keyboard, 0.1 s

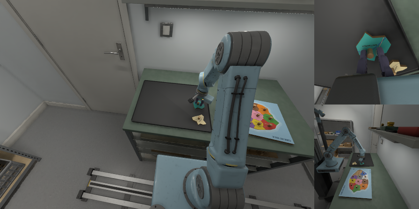R 266 610 487, 0 100 0, 77 0 -63, 22. Base. Camera 637, 0 79 61, 100 0 0

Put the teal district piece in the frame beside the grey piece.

> l1 x22
